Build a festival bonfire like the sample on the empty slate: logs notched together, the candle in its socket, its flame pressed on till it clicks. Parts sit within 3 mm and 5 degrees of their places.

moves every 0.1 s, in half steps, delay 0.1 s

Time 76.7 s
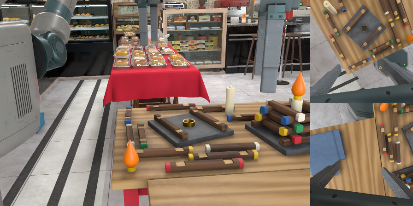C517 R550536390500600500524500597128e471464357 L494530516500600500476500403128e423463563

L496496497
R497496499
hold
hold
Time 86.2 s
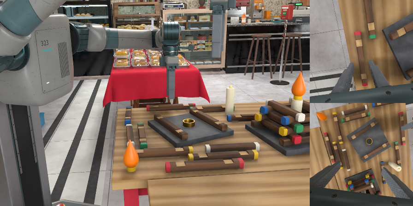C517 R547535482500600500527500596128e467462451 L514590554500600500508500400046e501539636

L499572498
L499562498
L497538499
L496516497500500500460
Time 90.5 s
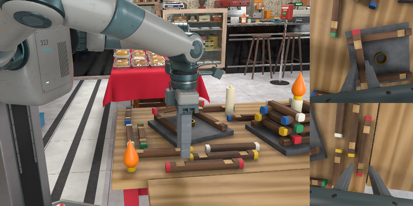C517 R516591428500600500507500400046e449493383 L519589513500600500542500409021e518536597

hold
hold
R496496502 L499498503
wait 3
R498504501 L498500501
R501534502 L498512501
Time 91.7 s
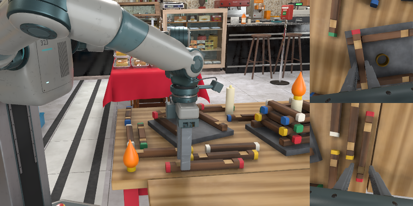C517 R516602428500600500508500400046e452499384 L520594513500600500543500410021e518539597

R496510502
hold
R498500501500500500460 L498502501500500500525
R500500500500500500460
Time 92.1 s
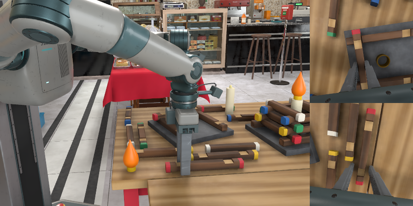C517 R516603428500600500508500400031e453500384 L519595513500600499543499410030e518539598

R500498500498500501469
R498498501
R498494501 L498494501
R498476501 L498472501
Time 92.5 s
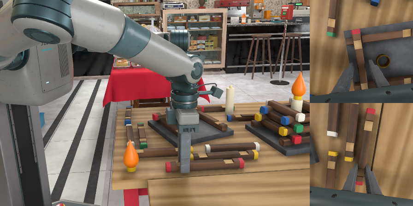C517 R516603428500600500508500400021e453500384 L519595513500600499543500410046e518539598

R498450501 L503450505500502500500
R498420501e482460500 L522440527500506500500
R498398505e482450504 L545444554500512500500
R499400527500494500500e492450515 L567466577500516500500
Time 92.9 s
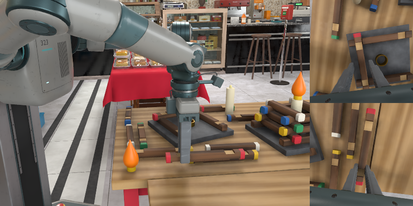C517 R516591428500600500507500400021e450493384 L523587517500600500539500408046e518534601

R503418554500488500500e510458531 L580486591500520500500
R509452584500482500500 L585502597502522499500
R511482603500478500500 L586508599502522499500
R511504614500476500500 L585512597502522499500
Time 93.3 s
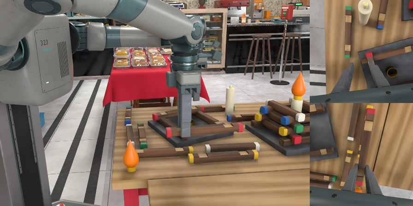C517 R517581439500600500515500401021e451488388 L536585531500600500529500404046e515533611

R511510617500474500500 L584514593499520498500
R511510617502474499500 L578516587499520498500e480502542
R510512615502474499500 L570516580501518497500e487498528
R507518605502476499500 L554514563501514497500
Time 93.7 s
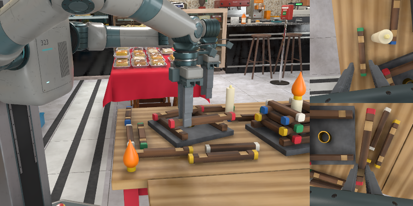C517 R520583462500600500533500405021e465488403 L553589549499600499515500401046e510534622

R506522592502480499500 L538510544501510497500
R503528563502486499500 L520504524
R502530537
R500522513
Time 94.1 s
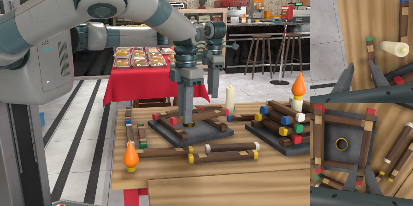C517 R521588475500600500542500409021e471491412 L558591555500600499511499401046e509534624

hold
hold
R497498499
hold
hold
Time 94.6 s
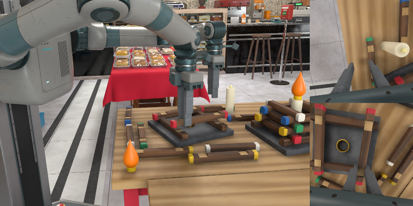C517 R521590476500600500542500409021e472492413 L558590555500600500511500401046e509534624

R497498499
hold
R496498497 L498496496
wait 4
R506498504500498500500
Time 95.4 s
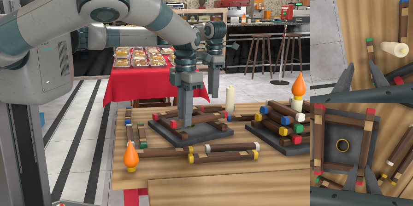C517 R521590475500600500542500409021e472492412 L558590555500600500511500401046e509534624

R514498507500496500500
R512506507e510508517 L497498499
R506516504
R500522500
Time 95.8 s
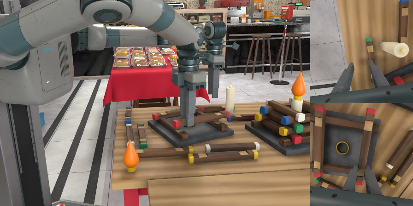C517 R524591477499600500543500410021e473493415 L558591555500600500511500401046e509534624

R497522499499500498517
hold
R497506499
hold
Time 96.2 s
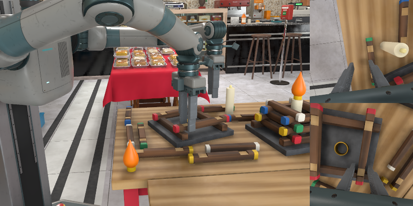C517 R524594476500600500543500410038e474494415 L558590555500600500511500401046e509534624

R497498499
R500490500
R508482503
R525484510
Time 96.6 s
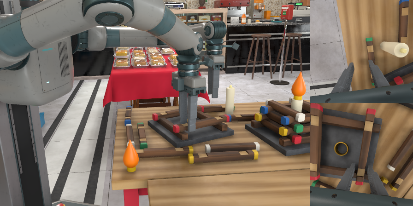C517 R524594477500600500543500410038e474494415 L558590555500600500511500401046e509534624

R541490521
R552498526
R552500526
R540506519
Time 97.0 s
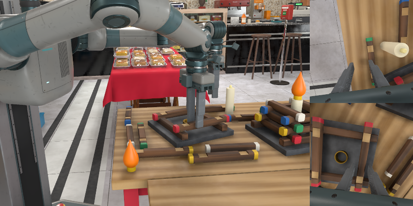C517 R533592481499600499543500410038e478497422 L558590555500600500511500401046e509534624

R525510510
R511510504
hold
hold
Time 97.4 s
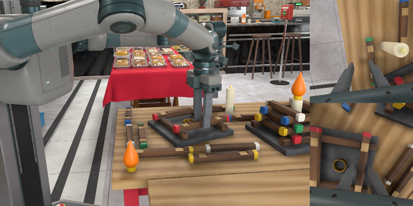C517 R536594482500600500543500410038e479499425 L558590555500600500511500401046e509534624

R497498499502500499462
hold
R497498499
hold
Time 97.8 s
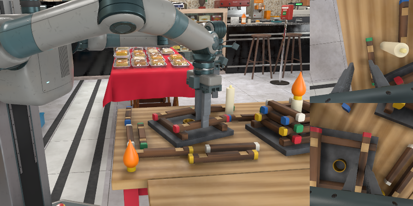C517 R536594482500600500543500410021e479499424 L558590555500600500511500401046e509534624

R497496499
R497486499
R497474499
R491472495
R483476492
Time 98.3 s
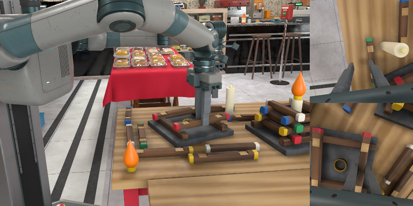C517 R536591482500600500543500410022e479498424 L558590555500600500511500401046e509534624

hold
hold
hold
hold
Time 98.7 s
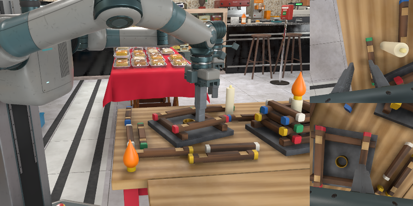C517 R534589482500600500543500410000e478496423 L558590555500600500511500401046e509534624

hold
hold
R497498499500500500538
hold
hold
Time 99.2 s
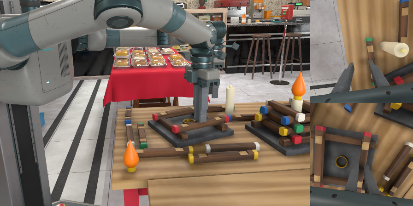C517 R534589482500600500543500410038e478496423 L558590555500600500511500401046e509534624

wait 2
R499504498
R504516498
R506522499
R504522500
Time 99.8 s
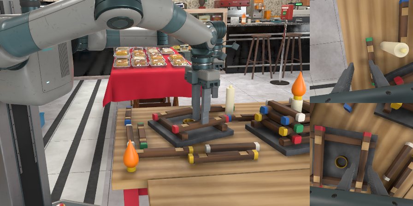C517 R535591482500600500543500410038e478498423 L558590555500600500511500401046e509534624

R500514500
R497506499
hold
R496500497500502500462
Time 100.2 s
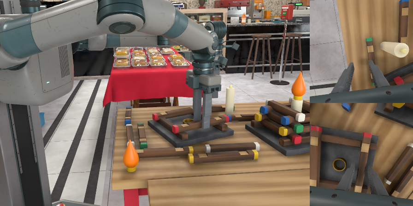C517 R536594482500600500543500410038e479499424 L558590555500600500511500401046e509534624

hold
R497498499
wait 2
R499494498
R499484498
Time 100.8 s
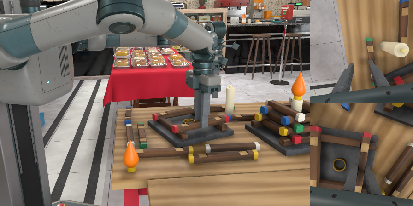C517 R535594482500600500543500410021e479499424 L558590555500600500511500401046e509534624

R495476498
R490474498
R488478499
hold
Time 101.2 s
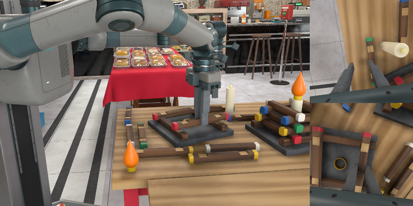C517 R535591482500600500543500410021e478497423 L558590555500600500511500401046e509534624

hold
R497498499
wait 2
R497506499
R497518499
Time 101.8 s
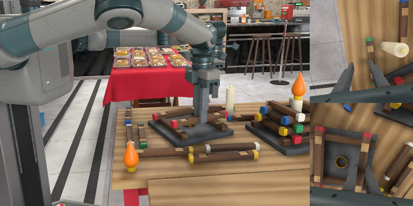C517 R534590482500600500543500410021e478497423 L558590555500600500511500401046e509534624

R496526497
R498528496499500498525
R499520498
hold
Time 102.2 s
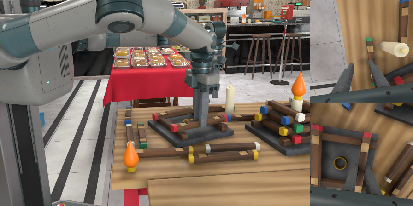C517 R535594481500600500543500409039e479499423 L558590555500600500511500401046e509534624

hold
hold
R496484497
R496462497
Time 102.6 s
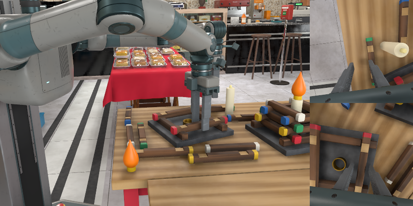C517 R535595481500600500543500410046e479499423 L558590555500600500511500401046e509534624

R501446479502504499500
R510442451500512500494
R517460419500520500500
R525486398500526500500
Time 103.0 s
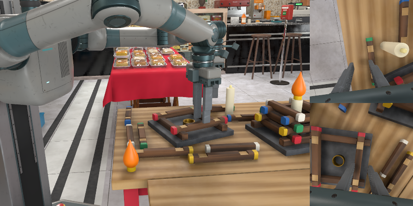C517 R536586475500600500537500407040e476495418 L558590555500600500511500401046e509534624

R526506386500528500500e482514451
R527516383500528500500e483518455
R525518389500528500500
R523518399500526500500
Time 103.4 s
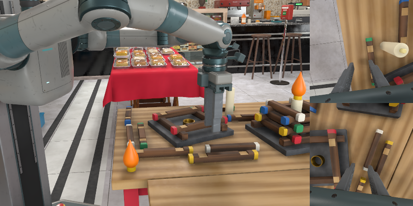C517 R541588454500600500520500402040e472497409 L558590555500600500511500401046e509534624

R518514416500520500500
R514510436499516498500
R509504458499510498500
R503502479
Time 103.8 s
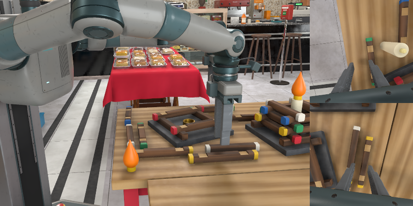C517 R544590442500600501510501400040e470500405 L558590555500600500511500401046e509534624

hold
hold
hold
R498532501498500501506
R500564500
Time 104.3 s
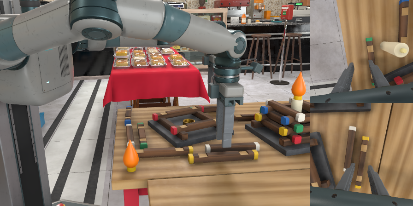C517 R545591441500600500509500400040e470501405 L558590555500600500511500401046e509534624

R499574498
R499556498
R497528499
R496510500499500498460
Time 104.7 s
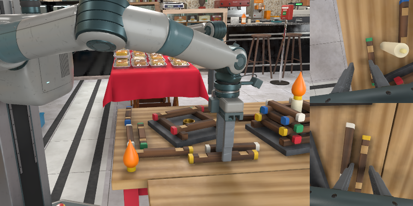C517 R545602441499600500509500400046e472508405 L558590555500600500511500401046e509534624

R496500500500500500460
R497498499500500500462
hold
hold
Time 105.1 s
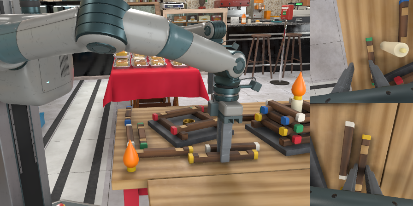C517 R545603441500600499509499400021e472508405 L558590555500600500511500401046e509534624

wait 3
R497494499
R498474501
R497448504502498499500
R497418517502484499500
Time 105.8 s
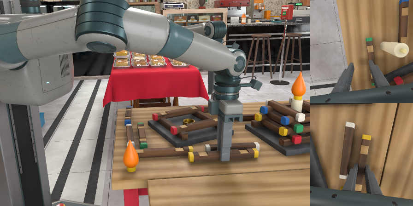C517 R545600441500600500509500400021e472506405 L558590555500600500511500401046e509534624

R494404534500470500500e499452521
R492422554500452500500
R494450571500438500500
R493476579500430500500
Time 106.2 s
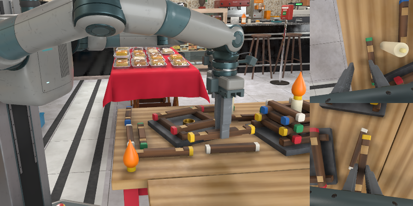C517 R544586450500600500535500406021e472499409 L558590555500600500511500401046e509534624

R494488580500428500500
R492492581501428502500
R492492581501430502500
R494490582500430500500
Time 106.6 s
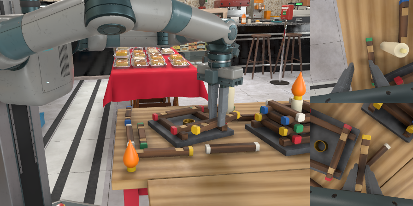C517 R544584464500600500572500430021e476499416 L558590555500600500511500401046e509534624

R494490580502430499500
R492492581502428499500e525508553
R492492581502428499500
R492492581502428499500
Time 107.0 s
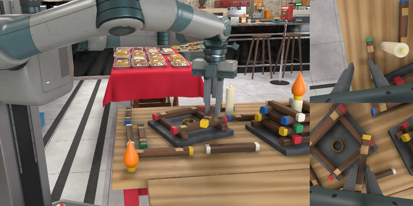C517 R543583479500600500595500468021e479500424 L558590555500600500511500401046e509534624

R492492581500428500500
R494492580500428500500
R493492579500430500500
R493496574502434499500
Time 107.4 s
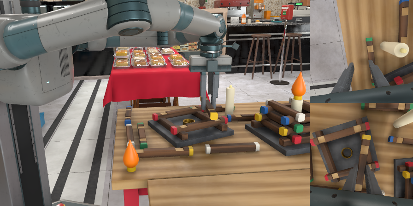C517 R542582494500600500599500512021e483502434 L558590555500600500511500401046e509534624

R492504568502442499500
R494516549502458499500
R496526529500474500500
R497522512
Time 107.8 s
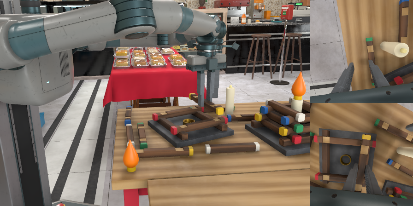C517 R542584504500600500591500540021e485505440 L558590555500600500511500401046e509534624

hold
hold
hold
R496510497499498498500
R496522497
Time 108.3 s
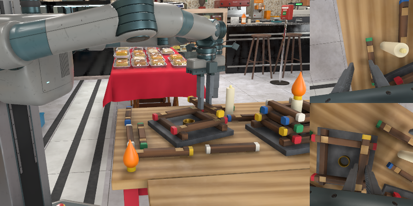C517 R542586504500600500591500542021e485506441 L558590555500600500511500401046e509534624

R496528497500498500500
R498526496500500500525
hold
R497508499
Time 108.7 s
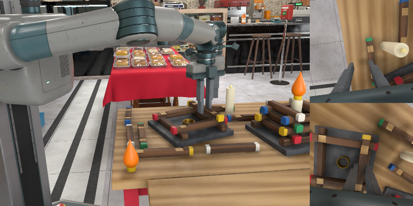C517 R542591504500600500590500543045e486509441 L558590555500600500511500401046e509534624

hold
R497494499
R496472497
R492448493502496499500
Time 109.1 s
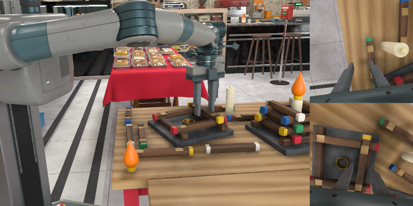C517 R542591504500600500590500543046e486509441 L558590555500600500511500401046e509534624

R479440474502484499500e486460471
R462448452500470500500e481466445
R450470435500460500500e476476425
R443490425500456500500
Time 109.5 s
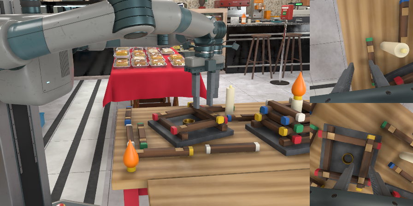C517 R539583500501600500586499550046e483503436 L558590555500600500511500401046e509534624

R442502423501454502500
R442506423499454503500
R442506423499452503500
R440508424498452501500
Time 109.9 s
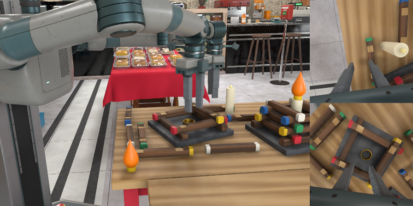C517 R528583485501600500566500575046e476502416 L558590555500600500511500401046e509534624

R442508423500454500500
R442508423501454502500
R442506423501454502500
R440508424499454503500e453508427
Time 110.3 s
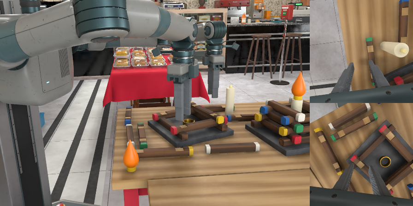C517 R518584472501600500542499591046e468504400 L558590555500600500511500401046e509534624

R440510424498454501500e450506431
R442512423498454501500
R446518428500456500500
R450522435500460500500
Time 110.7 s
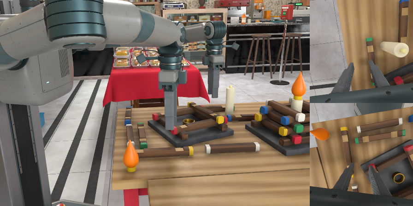C517 R507586459501600500514500599046e458505388 L558590555500600500511500401046e509534624

R461522450499468503500
R472516464498478501500
R483510482498488501500
hold
